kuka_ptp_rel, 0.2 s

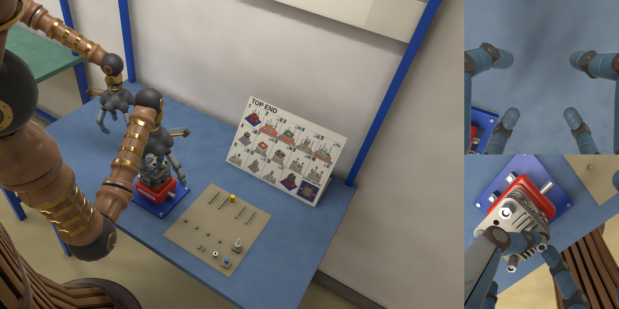R joints 9 6 -49 107 4 -111 -161, 460 44 188, 0 0 -100, -93 -38 0, 9, tips 0 -14 178, 116 0 177, -1 14 178, -116 0 177. L joints 72 70 -129 103 57 -60 -43, 499 396 115, 0 0 -100, -1 100 0, 101, tips 0 60 179, 61 0 179, 0 -60 179, -60 0 179. Torso joints 691. Base. Camera 73 -745 1108, 49 52 -69, 78 -62 9

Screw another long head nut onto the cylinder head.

R: PTP_REL {A1 -0.28, A2 0.00, A3 0.37, A4 -0.01, A5 0.01, A6 -0.07, A7 3.14}
R: GRIP(0.0)
L: GRIP(100.8)
